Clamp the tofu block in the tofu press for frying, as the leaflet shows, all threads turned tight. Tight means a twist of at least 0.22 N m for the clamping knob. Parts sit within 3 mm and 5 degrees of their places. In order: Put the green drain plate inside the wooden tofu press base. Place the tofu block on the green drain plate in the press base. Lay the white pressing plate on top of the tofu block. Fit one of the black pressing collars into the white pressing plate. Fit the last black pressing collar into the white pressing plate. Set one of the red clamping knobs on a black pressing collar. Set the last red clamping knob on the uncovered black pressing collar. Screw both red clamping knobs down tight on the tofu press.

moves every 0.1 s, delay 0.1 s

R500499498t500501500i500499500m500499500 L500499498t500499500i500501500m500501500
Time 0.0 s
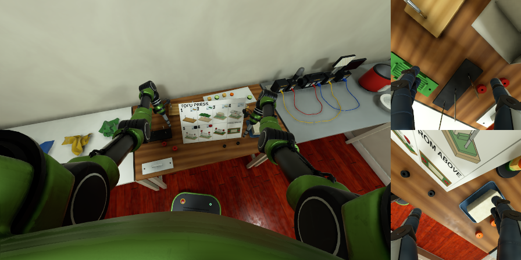C562 R587710369499600502553499585126t500425646i512574647m488574647e573627303 L443710386500600501566501425126t500575645i512426647m488426647e439629316

R502495502503503500500t500509500i500491500m500491500 L502495506503506502500t500491500i500509500m500509500
R507490507508507501500t500512500i500488500m500488500 L505488518509515504500t500492502i500502501m500502501
R511483511512511501500t500511500i500489500m500489500 L504482527513525506500t500488504i500509503m500509503
R513478513515514502500t500510499i500490499m500490499 L500480530515531508500t500497499i500504499m500504499
R514474513516515502500t500511500i500489500m500489500 L492480527515535510500t500500498i500504499m500504499
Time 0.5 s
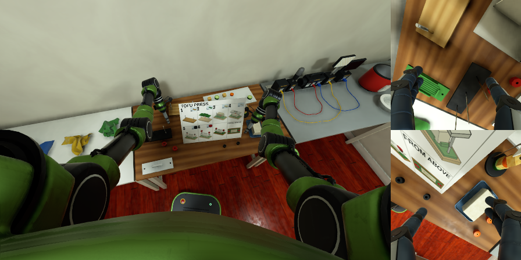C562 R590705373499599514562489578104t500438646i512560647m488560647e574632298 L444706394496599514545515412113t500564648i512434649m488434649e442627317

R513472512517516502500t500511500i500489500m500489500 L485482522514536510500
R513469510517516502500t500512500i500489500m500489500 L478483516511537511500t500499499i500502499m500502499
R512467508516516503500t500503500i500498500m500498500 L473484512509538511500t500490502i500507501m500507501
R513465507515517504500t500512500i500491500m500491500 L469483509507538512500t500497500i500503500m500503500
R514463507514517505500t500501500i500499500m500499500 L467483506505538512500t500492501i500506501m500506501
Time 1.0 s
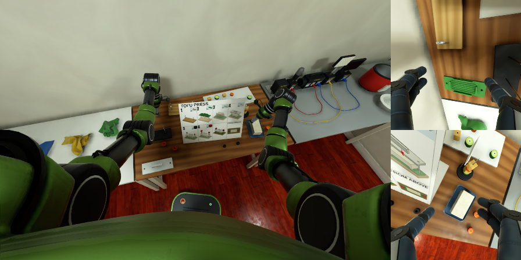C562 R596691379502592538580476555080t500451646i512548647m488548647e575639288 L434698404495594534486534407103t500560647i512440647m488440647e442630314

R515460505513518506500t500511500i500491500m500491500 L467483504503538512500t500503499i500498499m500498499
R516457504511518508500t500499500i500500499m500500499 L467482502501538513500
R517456502509518511500 L466481501500538513500
R518454501507518513500i500502500m500502500 L466480500498539513500
R518454500505517514500 L466480499497538514500
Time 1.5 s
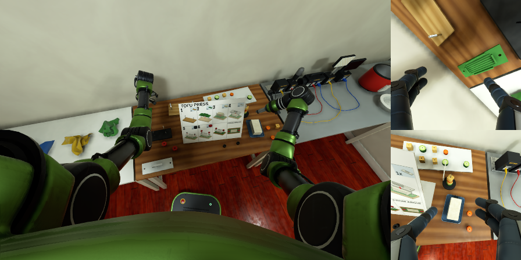C562 R604673382503586552595481526072t500455646i512545646m488545646e578641283 L419690405500593538431527433108t500563646i512438646m488438646e439634309

R517455500503516514500 L466479498496538514500
R515460499502514513500 L469479497495536514500
R513466499502511511500 L471481497495533514500
R509477498502508508500 L476483497495527512500
L481487497496521510500
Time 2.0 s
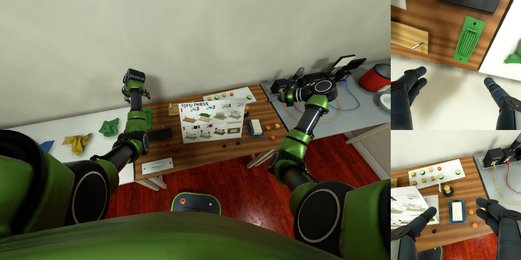C562 R610656382498584555600499506073t500455646i512545647m488545647e584638284 L406681405499595531403506478108t500563646i512438646m488438646e436637306

R501496499 L488492497497513506500
L494496498499507503500
hold
hold
hold
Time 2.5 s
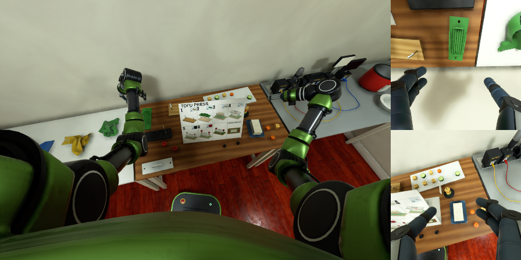C562 R610655382498583555600500504073t500455646i512545647m488545647e585638284 L403679405497596529400500490108t500563646i512438646m488438646e435637305

hold
hold
R500499497 L500499498
R499498497
L500498498
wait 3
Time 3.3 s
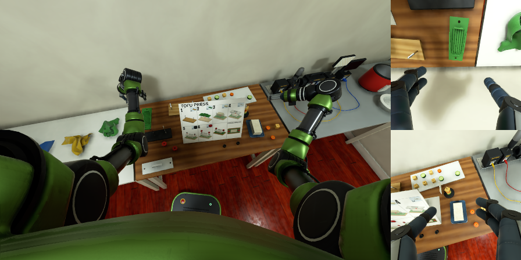C562 R610655382498583555600500504073t500455646i512545647m488545647e584639284 L403679404497596529400500490108t500563646i512438646m488438646e435638305

R500500499 L499500499
R500503499e501502502 L499503499e500502502
R500508499e501507502 L499508499e500507502
R500514498e501514502 L500515498e500515502
R500521499e501520502 L500521498e500520502
R500527499e500524501 L500527499e500523501
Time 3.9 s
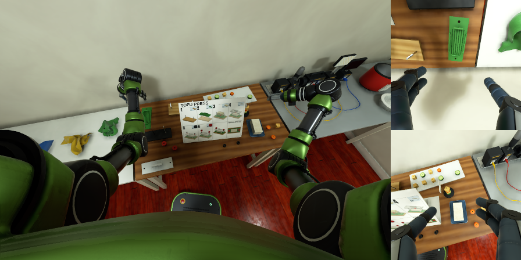C562 R611655382498583555600500504073t500455646i512545647m488545647e585640284 L403680404497596529400500490108t500563646i512438646m488438646e435639305

R499530499e499525500 L500530499e500524502
R499528498e500525501 L500528499e500524502
R499525498e500524501 L500525499e500524502
R500524499e501524502 L500524499e500524502
R500524499e501524502 L499524499e500524502
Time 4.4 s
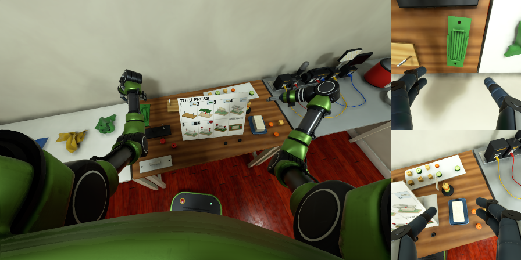C562 R610657382498584555600500504073t500455646i512545647m488545647e584640283 L403681404497596529400500490108t500563646i512438646m488438646e435639305

R500525499e501524502 L499525499e500524502
R499523499e501524502 L499523499e500524502
R499523499e501524502 L500523499e500524502
R499523499e501524502 L500523499e500524502
R500525499e501524502 L500526499e500524502
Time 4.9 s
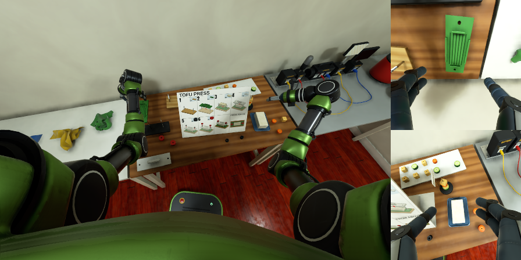C562 R610656382498584555600500504073t500455646i512545647m488545647e584640284 L402681404497596529400500490108t500563646i512438646m488438646e435639305

R500525498e501524502 L500525499e500524502
R500525498e501524502 L500525499e500524502
R500525499e500524502 L500524499e500524502
R500524499e501524502 L500524498e500524502
R499523499e501524502 L500523498e500524502
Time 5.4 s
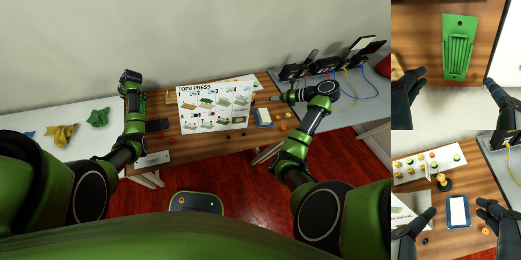C562 R611657382498584555600500504073t500455646i512545647m488545647e584640284 L403681404497596529400500490108t500563646i512438646m488438646e435639305

R499520499e501523503 L499520499e500524502
R499515499e501520503 L499515499e500521503
R500508499e501512503 L499509499e500513503
L500503499
hold
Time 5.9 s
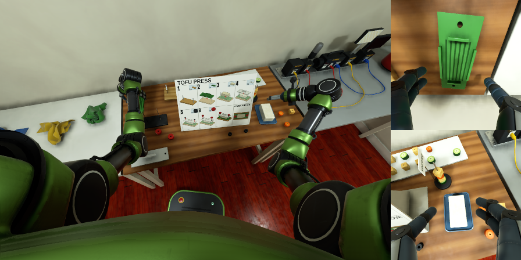C562 R610655382498583555600500504073t500455646i512545647m488545647e585638284 L402679404497596529400500490108t500563646i512438646m488438646e435638305

hold
hold
hold
L500501500
L499502501
hold
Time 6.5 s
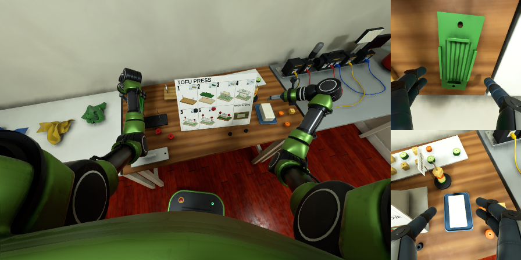C562 R611655382498583555600500504073t500455646i512545647m488545647e585638284 L403679405497596529400500490108t500563646i512438646m488438646e435637305

hold
hold
hold
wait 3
L501511498501499501500t500496500i500506500m500506500
L502521498
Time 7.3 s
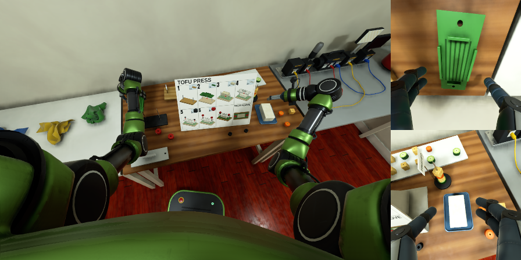C562 R611655382498583555600500504073t500455646i512545647m488545647e585638284 L402680405497596529400500490107t500562646i512439646m488439646e435637305

L502527498t500496500i500506500m500506500
L501524499t500496499i500506500m500506500
L500516499t500496499i500506500m500506500
Lt500495500i500506500m500506500
Lt500494500i500506500m500506500
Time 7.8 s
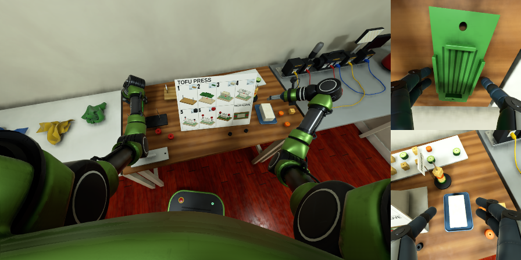C562 R611655382498583555600500504073t500455646i512545647m488545647e585638284 L403690405496595530401500489090t500555645i512448646m488448646e436638304

Lt500494500i500506500m500506500
Lt500494500i500506500m500506500
Lt500494500i500506500m500506500
Lt500494500i500506500m500506500
Lt500494500i500506500m500501500
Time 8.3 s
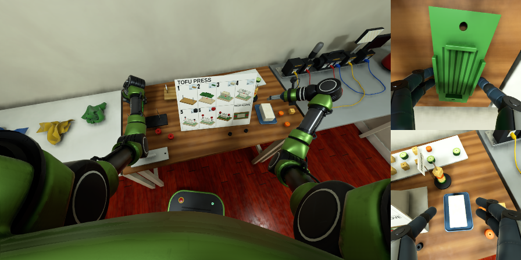C562 R610655382498583555600500504073t500455646i512545647m488545647e585638284 L403690405496595530401500489075t500547646i512455646m488455646e436638304

Lt500500501i500501500
Lt500491500i500507500m500507500
Lt500482498i500513499m500515499
Lt500475496i500519498m500520498
hold
Lt500476496i500520498m500521497
Lm500521498
R499502499 L500498499t500477497
R500513499 L500487499500501500500
R500527499 L501475500500502500500
R500537499 L505470503500508500500
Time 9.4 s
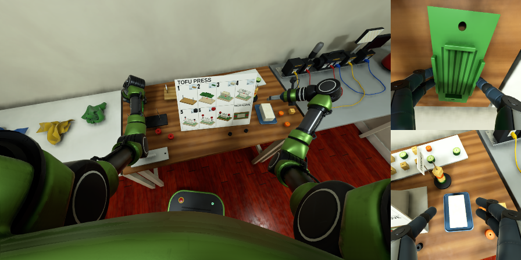C562 R611658382498584555600500505073t500455646i512545647m488545647e584639283 L403688404497595530400500490072t500545645i512456646m488455646e436638304

R500540498 L511472506500514500500
R500535499500500500500 L517474509500519500500
R500529499 L522474512501521500500i500523497m500513498
R500518499 L525474514501522500500
L526474514501522500500t500479496i500526497m500510498
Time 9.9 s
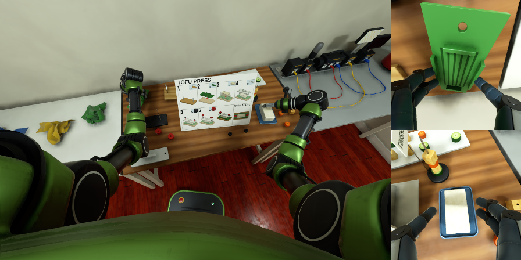C562 R611673382497584555600500505073t500455646i512545647m488545647e582641281 L410676409504595530401500514063t500541645i512452646m488470645e437638305

L528475514500523500500
L529476514500523500500t500481497i500529497m500503500
L530477515500523500500
L530477516500522499500
L531479517500522499500
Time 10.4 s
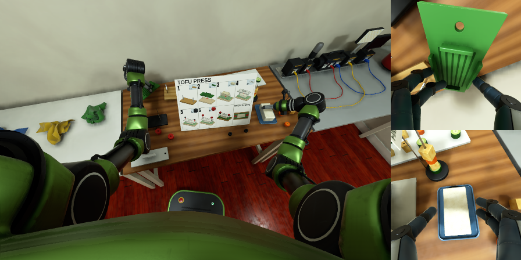C562 R611675382497584555600500505073t500455646i512545647m488545647e582641281 L423665416514595526412499548059t500540645i512451646m488476644e439634310

L531481517501522499500
L532485517501523500500
L532487517501523500500
L533491517500523500500
L534493517500522500500
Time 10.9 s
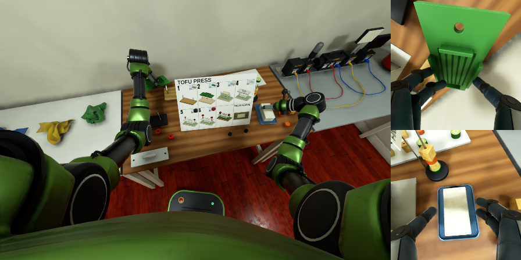C562 R611675382497584555600500505073t500455646i512545647m488545647e582641280 L438658424522595520434499575059t500540645i512451646m488476644e441628316

L534496517500522500500
L534498517500522499500
L534500517500522499500
L533503516501522499500
L530506515501520500500
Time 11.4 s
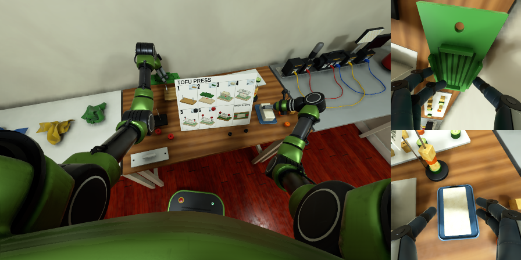C562 R611675382497584555600500505073t500455646i512545647m488545647e582641280 L453658432528595510464500593059t500540645i512451646m488476644e444619325

L525508513501518500500
L519507510501513500500
L513506506501509499500
L507503503501505499500
hold
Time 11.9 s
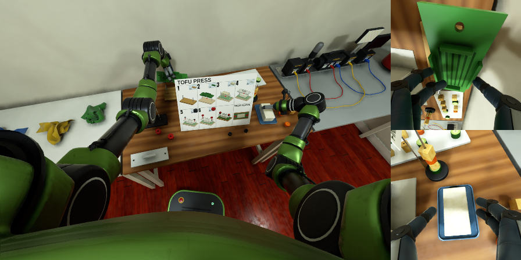C562 R611675382497584555600500505073t500455646i512545647m488545647e582641280 L463662437530595504486500599059t500540645i512451646m488476644e446611330

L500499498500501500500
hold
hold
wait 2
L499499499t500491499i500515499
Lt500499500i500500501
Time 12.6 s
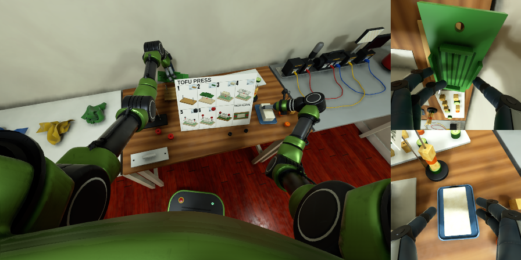C562 R611675382497584555600500505073t500455646i512545647m488545647e582641280 L464662437530595504488500599059t500540645i512451646m488476644e446611330

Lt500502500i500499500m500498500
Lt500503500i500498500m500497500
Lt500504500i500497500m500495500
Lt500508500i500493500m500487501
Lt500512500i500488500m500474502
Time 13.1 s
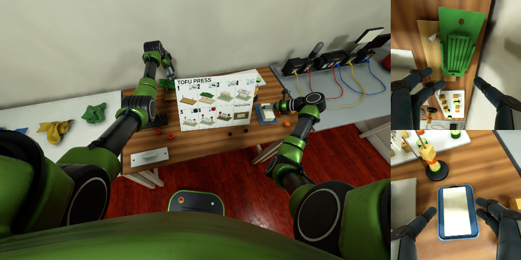C562 R611675382497584555600500505073t500455646i512545647m488545647e582641280 L463662437530595504488500599066t500544645i512448647m488473644e446610331

Li500492500m500476502
Li500498500m500483501
Li500504500
Lt500501501i500506500m500497500
L498499497500498500500t500505501i500501500m500494500
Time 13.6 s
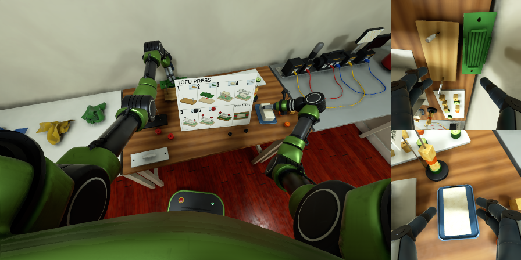C562 R611675382497584555600500505073t500455646i512545647m488545647e582641280 L463662437530595504488500599093t500554645i512441647m488447647e446610331

L491499493503490500500t500512501i500492500m500487500
L481498486506480499500t500511500
L472497480509471498500
L466495478511466498500
L463495477512464498500
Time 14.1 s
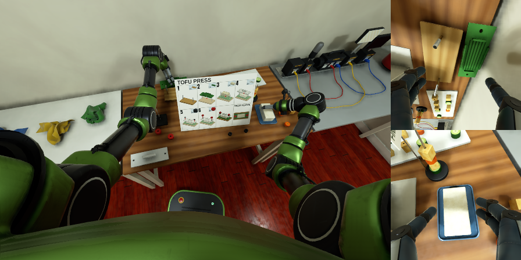C562 R611675382497584555600500505073t500455646i512545647m488545647e582641280 L457661433528594519463493592114t500566646i512435647m488435647e445626318

L461496477511464497500
L459497477510463497500
L457499478508463496500
L455503478505462496500
L453507478502462495500
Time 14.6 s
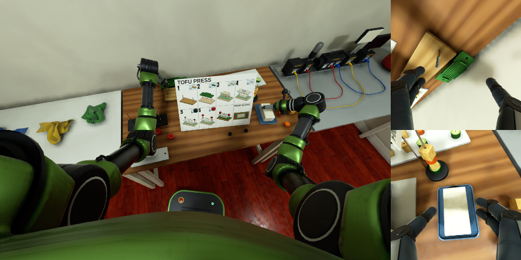C562 R611675382497584555600500505073t500455646i512545647m488545647e582641281 L438660424514588546418484556115t500567646i512435647m488435647e444638305

L453510479498462494500
L454513479494463494500
L454515479491463493500
L456515478489464493500
L459514479489467493500
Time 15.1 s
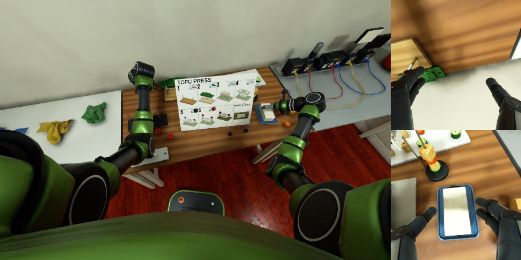C562 R611675382497584555600500505073t500455646i512545647m488545647e582641281 L417666415496590543400494502115t500567646i512435647m488435647e441636307

L464512480490471494500
L472509484492477495500
L479506487493482497500
L488503492
L495501496498495499500
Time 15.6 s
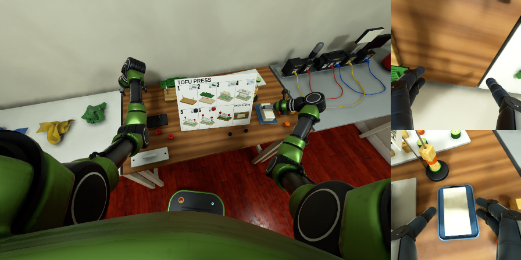C562 R611675382497584555600500505073t500455646i512545647m488545647e582641281 L404670407489595528407500464115t500567646i512435647m488435647e437631313

hold
L500499499500500500500
hold
B501500499
B508503490
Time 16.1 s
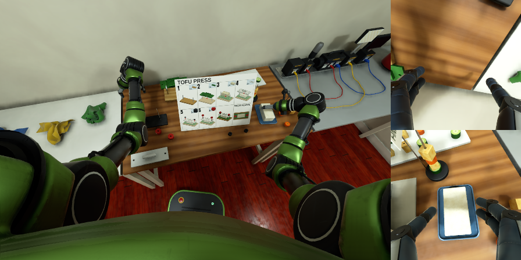C562 R611674382497584555600500505073t500455646i512545647m488545647e582641281 L403671407489596527408500462115t500567646i512435647m488435647e436631314

B519507474
B530511460
R499502503499500500500 B535512454
B534511457
B524508469
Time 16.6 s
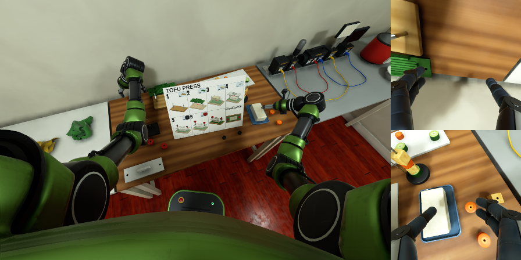C562 R611675382498584554600500505073t500455646i512545647m488545647e583641280 L403672407489596526408500462115t500567646i512435647m488435647e437630313

B510504486
R501495492
hold
hold
hold
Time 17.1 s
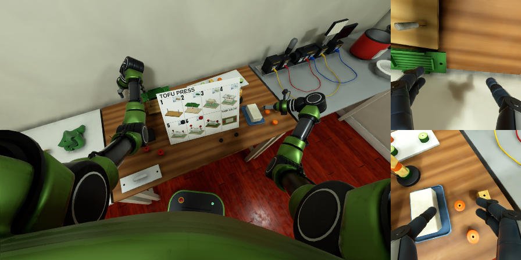C562 R611674382497584555600500504073t500455646i512545647m488545647e582642282 L403670407489596527408500462115t500567646i512435647m488435647e436631315

hold
hold
hold
hold
hold
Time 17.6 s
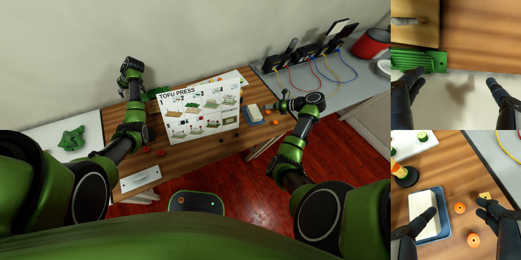C562 R611675381497584554600500505073t500455646i512545647m488545647e582641280 L403671407489596526408500462115t500567646i512435647m488435647e436631313

hold
hold
L502509510
L505517518
L506520521
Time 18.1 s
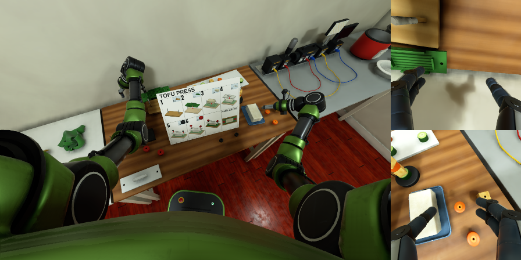C562 R611675382497584554600500505073t500455646i512545647m488545647e582641281 L404674410489596526408500462115t500567646i512435647m488435647e437628316

L505517517
L502510510
hold
L500499500500500499500
hold
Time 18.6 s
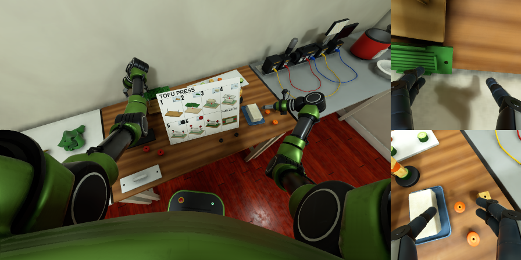C562 R611675382497584554600500505073t500455646i512545647m488545647e582641280 L405678415489596526408500462115t500567646i512435647m488435647e437624320

hold
hold
hold
L497510501
L495519503
L496525503
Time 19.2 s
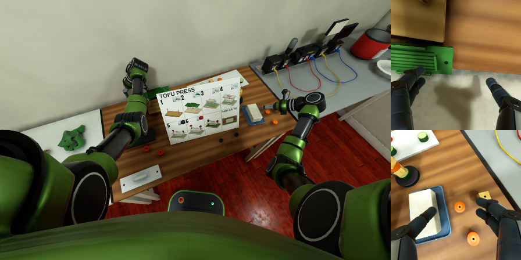C562 R611675382497584554600500505073t500455646i512545647m488545647e582641281 L404681416489596526408500462115t500567646i512435647m488435647e436622322

L497522500
L496515497501500501500
L492507494
L486502492
L480499490
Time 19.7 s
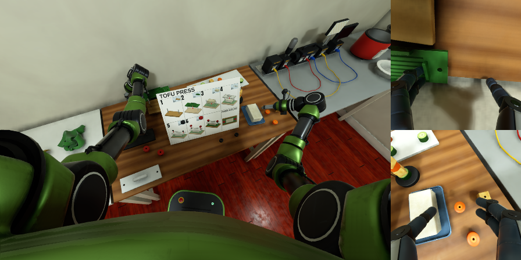C562 R611675382497584554600500505073t500455646i512545647m488545647e582641280 L401688415489596527408500462115t500567646i512434647m488435647e435622321

L473499487
L468499484i500501500
L465500483
L464499483
L464499483
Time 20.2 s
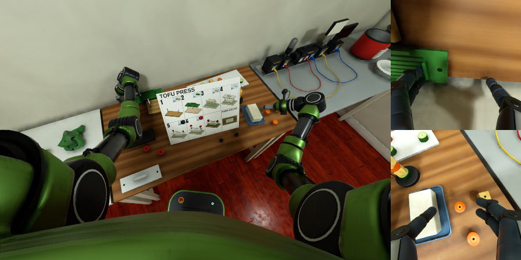C562 R611674382497584554600500505073t500455646i512545647m488545647e582641281 L388688409489596527408500462115t500567646i512434646m488434647e429627316

L464499484500500500500
L464500483
L465499483
L467499484
L470499485
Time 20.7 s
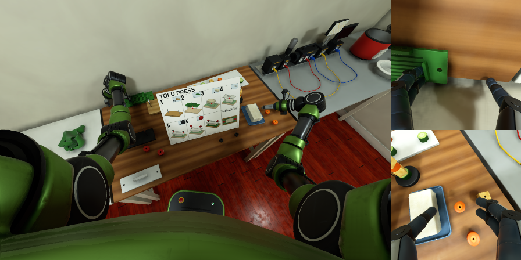C562 R611674382497584554600500505073t500455646i512545647m488545647e582641281 L372688402489596526408500462115t500567646i512434646m488434647e423629312

L473499484
L477499482
L482499478i500502501
L486499475
L490499472
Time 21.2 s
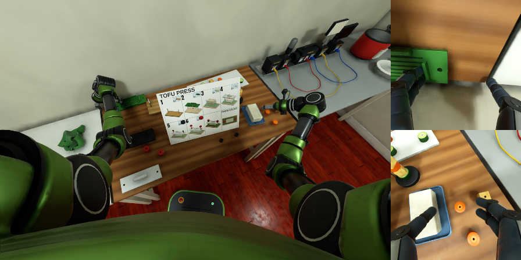C562 R611674382497584554600500505073t500455646i512545647m488545647e583641281 L362688394489596527408500462115t500567646i512435647m488434647e420633306

L492499471i500501500
L493499471
L494499472
L495499473
L497500476
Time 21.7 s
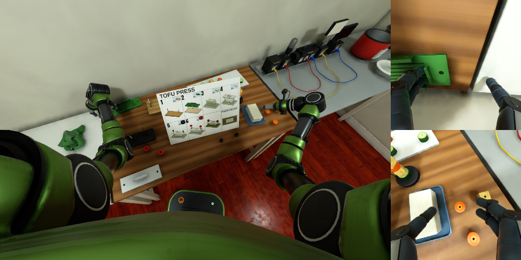C562 R611674382497584554600500505073t500455646i512545647m488545647e583641281 L359688382489596527408500462115t500567646i512435647m488434647e421640296

L499500484i500500499
hold
Li500499500
L500499499
hold
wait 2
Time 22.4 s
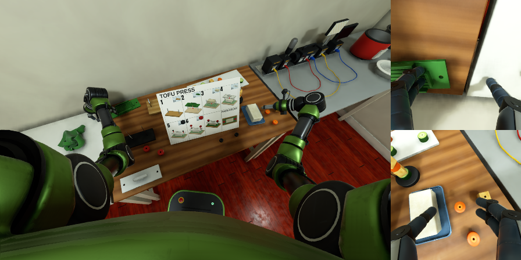C562 R611674382497584554600500505073t500455646i512545647m488545647e583641281 L358688378489596527408500462115t500567646i512434647m488434647e421642293

L501499504
L502499510
L505499512
L507499510
L509500502
L511499495
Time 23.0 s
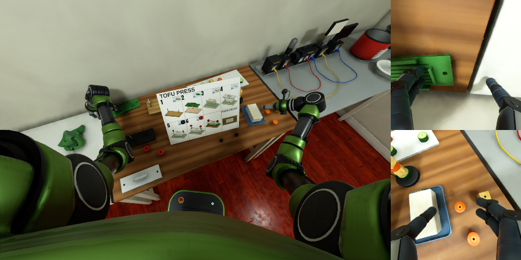C562 R611675382497584554600500505073t500455646i512545647m488545647e583641281 L360688382489596526408500462115t500567646i512434647m488434647e422640296

R500499498 L514499487
L517499483
L519499480
L519499479
L517494481
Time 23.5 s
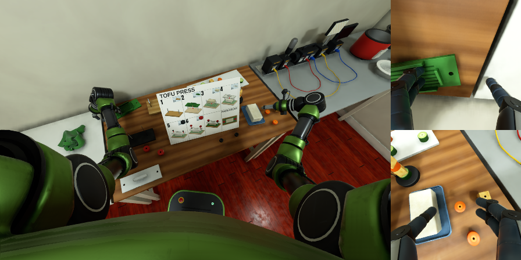C562 R611674382497584554600500505073t500455646i512545647m488545647e582641281 L367688376489596527408500462115t500567646i512434647m488434647e427645289

L514488485
L509479492500503500500
L505475498500507499500
L506479504499517498500
L509486509499527498500
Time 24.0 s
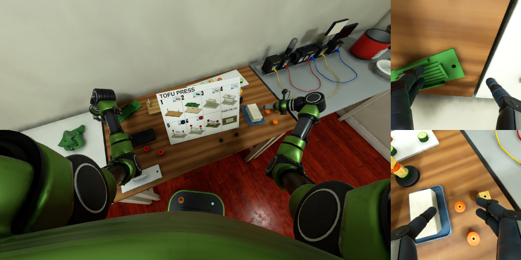C562 R611675382497584554600500505073t500455646i512545647m488545647e582641281 L372681372491596527406500467115t500567646i512434647m488434647e428647286

L514493513499535498500
L518495516500539499500
L520497517500540499500
L521497518500540499500
L521498518501540500500
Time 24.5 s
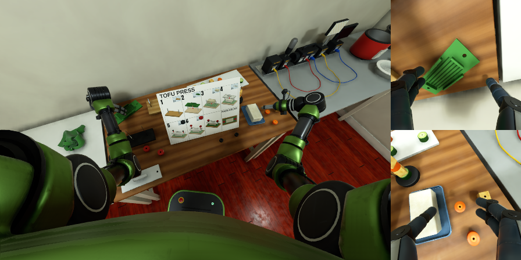C562 R611674382497584554600500505073t500455646i512545647m488545647e582641281 L379678379508596526402502522115t500567646i512434647m488434647e428647286

L520499517501539501500
L517501514502535501500
L514501511502530501500
L509502506502523500500
L506502503501516500500
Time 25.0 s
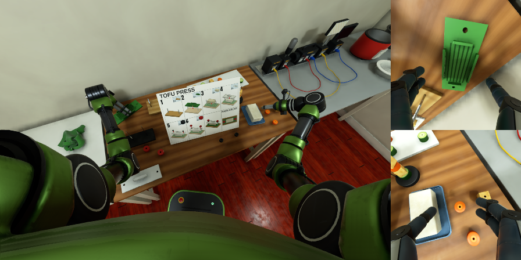C562 R611675382497584554600500505073t500455646i512545647m488545647e582641281 L388678386519596519428501569115t500567646i512434647m488434647e426646287

L503501501501509500500
hold
hold
hold
hold
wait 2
